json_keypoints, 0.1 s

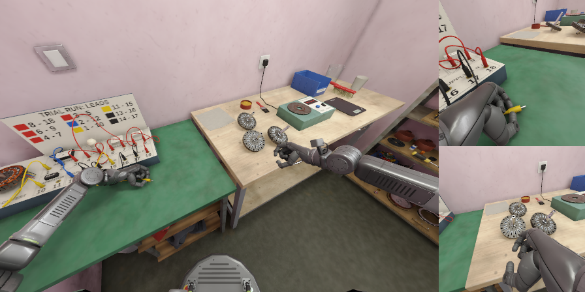R 460 -230 990, 2 67 -74, 100 -3 0, 12, tips 17 28 106, 18 66 108, 6 43 74, -10 40 66, -22 39 60. L 448 342 847, -7 -50 -86, -99 14 0, 0, tips 18 -35 106, 19 -56 107, 6 -43 69, -10 -40 61, -21 -40 55. Base. Head 0 45. Camera 74 0 1459, 70 0 -71, 0 -100 0
{"right": {"points": [456.9, -310.3, 1078.2, 443.7, -229.1, 989.5, 475.6, -230.0, 989.6], "thumb": [17.2, 27.8, 106.3], "index": [17.6, 65.9, 107.7], "middle": [6.2, 43.4, 74.2], "ring": [-10.0, 40.2, 66.2], "little": [-21.6, 39.3, 59.6]}, "left": {"points": [456.2, 402.1, 950.1, 437.7, 343.6, 846.5, 457.5, 340.8, 846.5], "thumb": [18.1, -35.0, 105.5], "index": [18.6, -56.2, 107.2], "middle": [6.2, -43.2, 69.0], "ring": [-9.9, -40.1, 61.2], "little": [-20.9, -40.1, 55.1]}, "base": [0.0, 0.0, 0.000], "head": [-0.001, 0.784]}

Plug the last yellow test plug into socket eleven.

{"right": {"points": [457.1, -310.2, 1078.2, 444.0, -228.9, 989.5, 475.7, -229.8, 989.6], "thumb": [17.2, 27.7, 106.3], "index": [17.0, 66.2, 107.6], "middle": [5.5, 43.5, 74.4], "ring": [-9.8, 40.3, 66.7], "little": [-21.2, 39.3, 59.0]}, "left": {"points": [455.5, 403.3, 966.2, 437.0, 344.6, 862.7, 456.8, 341.9, 862.7], "thumb": [18.1, -42.0, 102.5], "index": [19.6, -48.2, 104.2], "middle": [6.2, -43.2, 66.0], "ring": [-9.9, -40.1, 59.0], "little": [-20.9, -39.8, 54.0]}, "head": [-0.002, 0.784]}
